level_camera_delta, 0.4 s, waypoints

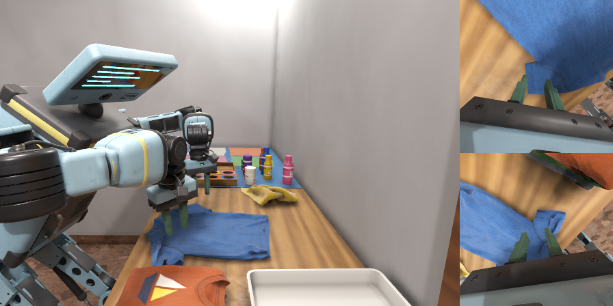R -129 356 723, 6 99 13, -76 13 -64, 33. L -95 379 1042, 6 100 -5, -88 3 -47, 33. Base. Camera 455, 0 22 98, 100 -2 0

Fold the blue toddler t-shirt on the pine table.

R485518494493447499500 L485528519505466507500 B500500500
